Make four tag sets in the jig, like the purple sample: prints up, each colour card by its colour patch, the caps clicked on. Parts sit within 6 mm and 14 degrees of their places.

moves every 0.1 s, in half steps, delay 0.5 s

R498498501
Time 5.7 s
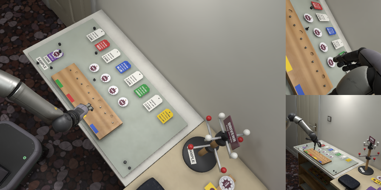C565 R466775348500600500552500585081t513490603i518589604m503590605r489590602e400690350

hold
R499498510502500499500
R499498522508498498500
R499496540514496496500e500502504
R499492557519494493500e501502509
R499490575525494492500e501504513
R499486592533494489500e499502514
R499480608538492486500e499504514
R498476618545492485500e500504516
R495470629548494483500e500504519
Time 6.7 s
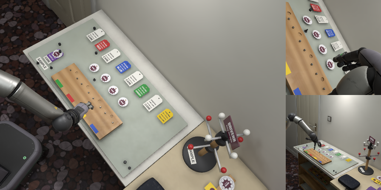C565 R467775351501600503551497586081t513490603i518589604m503590605r489590602e400690350

R494462634553496480500e499504522
R491456636557500478500e498504524
R488450635558504477500e497506525
R488446631561508477500e498506527
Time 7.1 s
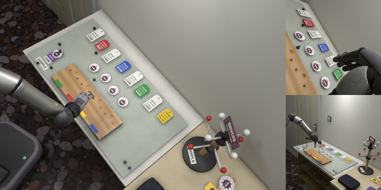C565 R467773364505598519548481586081t513490603i518589604m503590605r489590602e400690352

R487444622560514476500e496508528
R485444611560522476500e497508530
R484448598557530478500e493508532
R484454582552538478500e493508532
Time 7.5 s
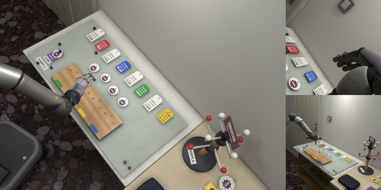C565 R467768385514588544542454578081t513490603i518589604m503590605r489590602e399691356

R486464562547546481500e493508532
R489470539542554484500
R496474512535564488500
R509476483529576494500e498498501
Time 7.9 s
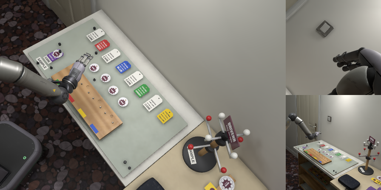C565 R466759406528567569538427556081t513490603i518589604m503590605r489590602e398692360

R521474453525586503500e503492477
R527478428520592514500e509488457
R524488411516592527500e509484445
R511500405512588539500e510484438
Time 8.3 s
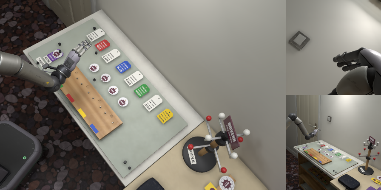C565 R464752418550543575538411526081t513490603i518589604m503590605r489590602e397693365

R492516409508582549500e509486437
R472528419506572557500e509490437
R454540432504562565500e508494439
R439544445503552571500e506496440
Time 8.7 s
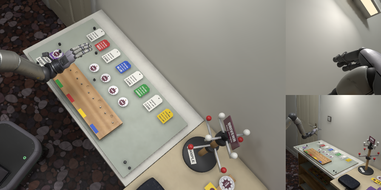C565 R468748413578533553542409494081t513490603i518589604m503590605r489590602e397692364

R425546461502542573500e506498443
R415544474502532573500
R407540486502522573500
R404532492503514571500
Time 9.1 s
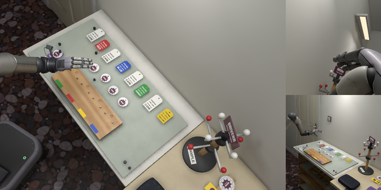C565 R469750397585550517553421468081t513490603i518589604m503590605r489590602e399690354

R404524499502508566500
R407518504504504561500
R414512508502500555500
R422508510504498549500e502504473
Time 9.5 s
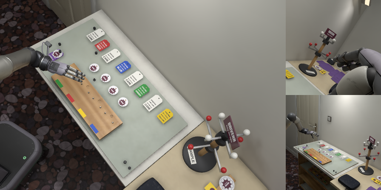C565 R458758389562578499568445451081t513490603i518589604m503590605r489590602e399689345

R432502508503496540500e500502477
R444500508503496533500e500500481
R457498507503496524500
R473498505
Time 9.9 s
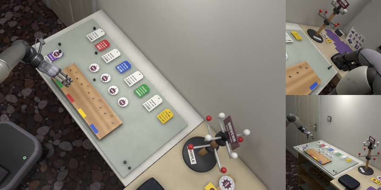C565 R443763388530595497580473446081t513490603i518589604m503590605r489590602e400690338

R483498503502498508500
hold
hold
hold
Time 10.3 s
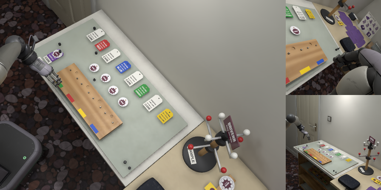C565 R431764389507600499584494447081t513490603i518589604m503590605r489590602e400690334

hold
hold
hold
R498498501
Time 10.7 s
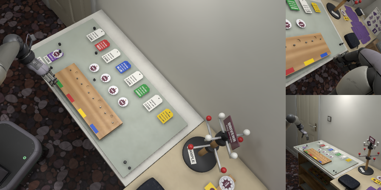C565 R427764390500600500585500448081t513490603i518589604m503590605r489590602e401690333

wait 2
B502498498
B507492493
B515482485
B522472477
B529464470
B535457464
R501500502 B539451459
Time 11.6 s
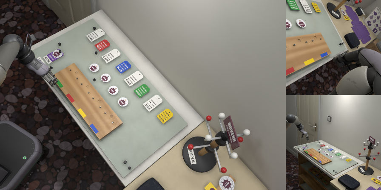C565 R428764390500600500585500447081t513490603i518589604m503590605r489590602e401690333

B541448457
B541447456
B541447456
B539449457
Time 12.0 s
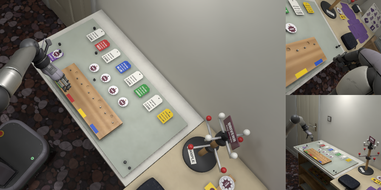C565 R446764383500600500581500441081t513490603i518589604m503590605r489590602e413690329

B537454461
B532460466
B526468473
B519476480
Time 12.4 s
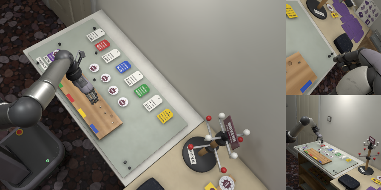C565 R478764369500600500573500432081t513490603i518589604m503590605r489590602e437690320

B512486488
hold
hold
hold
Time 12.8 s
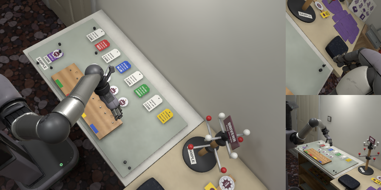C565 R503764353500600500565500424081t513490603i518589604m503590605r489590602e458690308

hold
hold
hold
hold
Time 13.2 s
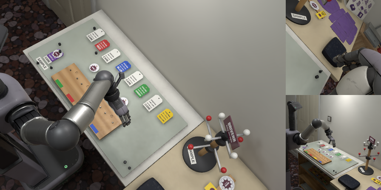C565 R510764348500600500563500422081t513490603i518589604m503590605r489590602e465690303

hold
R497500502
R498510501e500512500
R500528500e500528500
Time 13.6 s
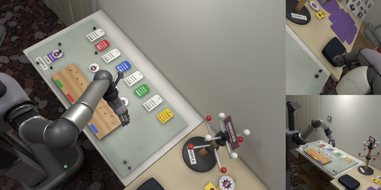C565 R509764349500600500563500422081t513490603i518589604m503590605r489590602e465690304

R498546501e502546499
R498562501e504556502
R498568501e505560501
R498562501e503558501
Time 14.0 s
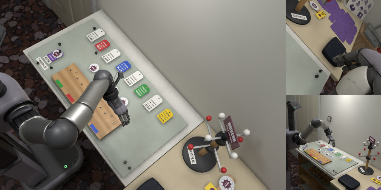C565 R509764349500600500563500422081t513490603i518589604m503590605r489590602e465690304

R498556501e500556500
R498552501e500556500
R498550501e499556498
R499540503e495554496
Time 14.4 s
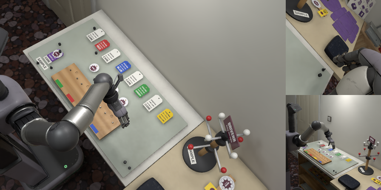C565 R509771349500600500563500422081t513490603i518589604m503590605r489590602e465696304

R499524503
hold
R498502501
hold
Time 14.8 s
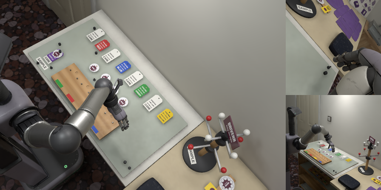C565 R509781349500600500563500422081t513490603i518589604m503590605r489590602e466705304

hold
hold
Ri499500500m500493500r500498500
Ri497500500m500474495r500479500
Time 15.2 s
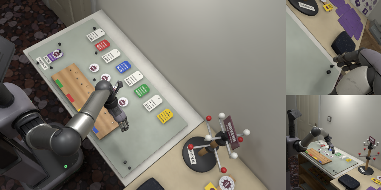C565 R509785349500600500563500422081t513490603i518589604m503590605r489590602e465711303

Ri496500500m501455478r501453487
Ri496500500m502456461r502449465
Rm501473463r502465454
Rr501488467
Rr501498484
Rm500499497r500500495
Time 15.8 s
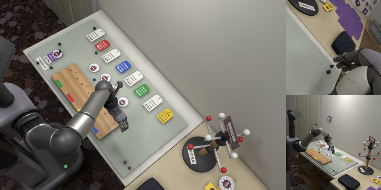C565 R509785349500600500563500422081t513490603i517589604m503581605r489585603e465711303

R499502505t500504501i500495501
R500512519t500512501i500488501
R501524537t500512501i500488501
R504542561t500513500i500492499
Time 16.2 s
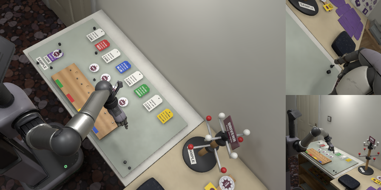C565 R509785349500600500563500422061t513489603i513588604m505538565r491534560e465711303

R506558580t500511500i500492499
R508570591t500512500i500490500
R508578591t500513500i500488500
R505580583t500511500i500488500
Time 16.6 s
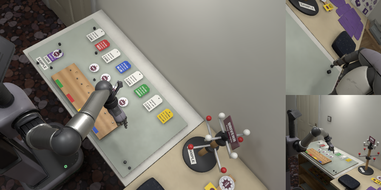C565 R509785349500600500563500422053t513494604i513582606m505537562r491534556e465711304

R504578570t500509500i500489500
R502568550t500508500i500495500
R501554532t500503500i500496500
R498534515500500500500
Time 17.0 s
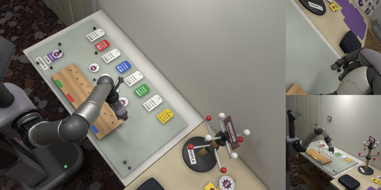C565 R510793360500600500563500422032t513509605i513570605m505537562r491534556e471712317

R497518507t500507498i501490497m500500499r500500499
Rt500501500i500498500m501500500r501500500
Rt501508498i501492498m500500499r500500499
Rt501513496i501489496m500500497r500500497
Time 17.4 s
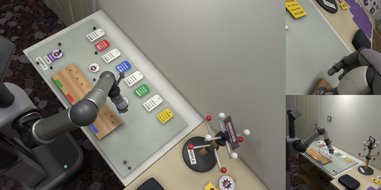C565 R511805371500600500563500422014t513520605i513557606m505536562r491534556e477718331

Rt500498501i499504501m500500501r500500501
Rr500500501 B500501500
Rm500500502 B500508500
B500520500
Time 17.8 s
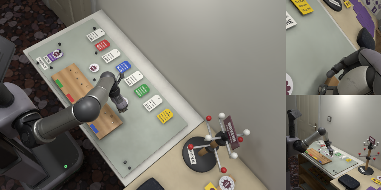C565 R511810373500600500563500422006t513525604i514551604m505536562r492534555e478720335

Ri500501500 B500534500
B500547500
B500556500
B500562500
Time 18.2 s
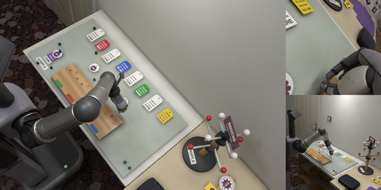C565 R511810373500600500563500422004t513528604i513551605m505536562r492534555e478720335

B500565500
B500565499
B501561499
B501554500
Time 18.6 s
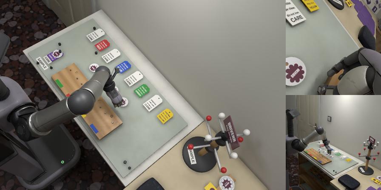C565 R504810383500600500563500422010t513523605i513555606m505537562r492534555e470720345

B500544500
B500532500
B500519500
hold
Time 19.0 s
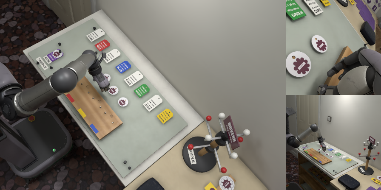C565 R487810404500600500563500422010t513523605i513555606m505537562r492534555e454720365

hold
hold
hold
hold
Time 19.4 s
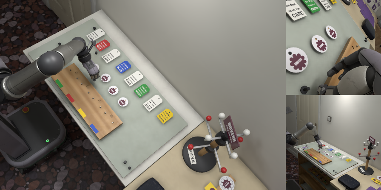C565 R474810419500600500563500422010t513523605i513555606m505537562r492534555e442720380

R496518505
R498538504
R499554503
R500558504
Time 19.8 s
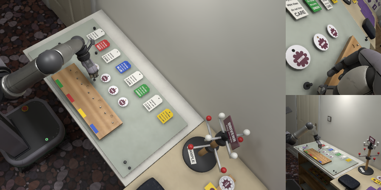C565 R474810419500600500563500422010t513523605i513555606m505537562r492534555e441720382

R499550503
R497540502
hold
hold
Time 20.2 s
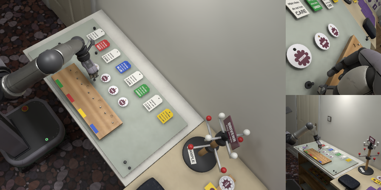C565 R474812420500600500563500422010t513523605i513555606m505537562r492534555e441721383

R498502501
R498500501
hold
hold
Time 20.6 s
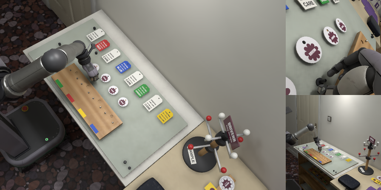C565 R474821420500600500563500422010t513523605i513555606m505537562r492534555e444725386

Rt500507500i501494500
hold
Ri500494500
Rt499506500i500494500
Rt499506500i500494500
Rt500506499i501494499
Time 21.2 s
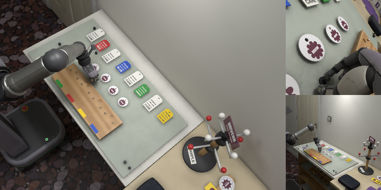C565 R474822420500600500563500422010t513523605i513555606m505537562r492534555e444726387

R498496501t501503499i501497499
R498492501r500500499
R498480501m500500499
R498464501
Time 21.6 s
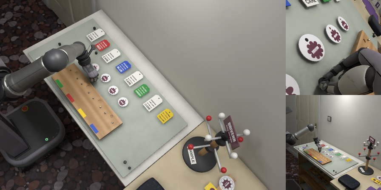C565 R474822420500600500563500422000t513530605i513548606m505536562r492534555e444726387

R495448496
R491434489
R481434472
R464446444
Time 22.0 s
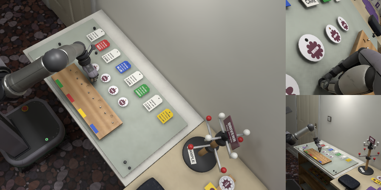C565 R474822420500600500563500422000t513532605i514547606m505536562r492534555e444726387

R456468431
R456490431
R467504450
R481506472
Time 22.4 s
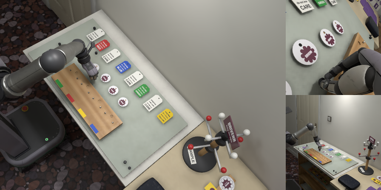C565 R473816420500600500563500422000t513532605i514547606m505536561r492534554e442722384

R491504489
hold
hold
hold
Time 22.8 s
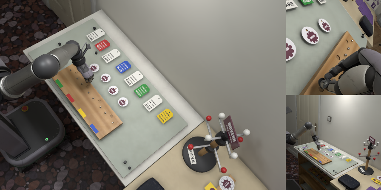C565 R468809411500600500563500422000t513532605i514547606m505536561r492534554e439717374

R500518500
R502532499
R502538499
R502532499
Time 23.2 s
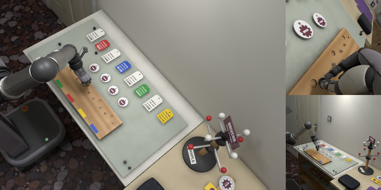C565 R466810407500600500563500422000t513532605i514547606m505536561r492534554e438716371

R500524500
R500518500
R497512499
hold
hold
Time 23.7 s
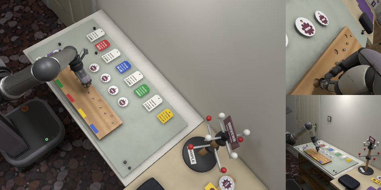C565 R466814407500600500563500422000t513532605i514547606m505536561r492534554e440718373

hold
hold
Rt500501500i500499500
R498496501t499500500i500499500
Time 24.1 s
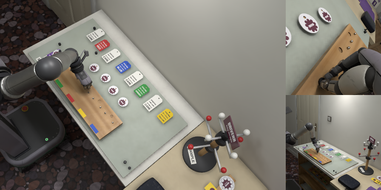C565 R466817407500600500563500422000t513532605i514547606m505536561r492534554e441719374

Rt500498500i500501500
Rt500497500i500503500
Rt501496500i500505500
R498496501t500493500i499508500
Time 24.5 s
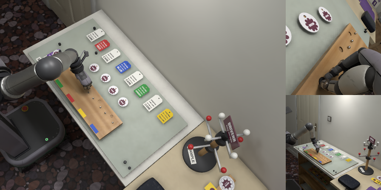C565 R466818407500600500563500422000t513532605i514547606m505536561r492534554e441720374

R498490501i499506499m500500501r500500501
R498482501t500496499
R498474501
R493470504500498500500
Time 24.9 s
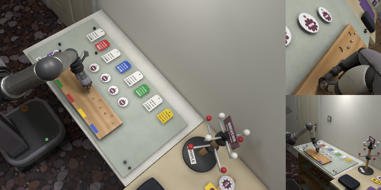C565 R466817407500600500563500422000t512530605i514548606m505536561r492534554e441719374

R476468514500492500500
R453468526500486500500
R423474544499478498500
R402482554499474498500
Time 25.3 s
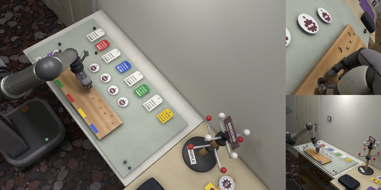C565 R466816407500600500563500422009t512524605i513555605m505536562r492534555e441719374

R390490561500470500500
R385496564500468500500
R382498564500468500500
R382500564500468500500
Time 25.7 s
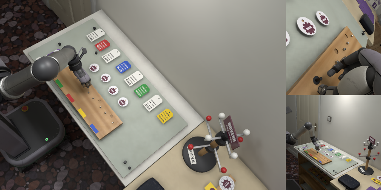C565 R464812408500600500565500424010t513523604i513555605m505536562r492534555e438716372

R382500564499468503500
R383502565499468503500
R387504561499468503500
R397508557501470502500
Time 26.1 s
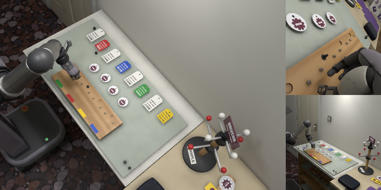C565 R448810417501600500576499435010t513523604i513555605m505536562r492534555e434713380

R416514546501476502500
R437516535501482502500
R461514521
R480508510500494500500
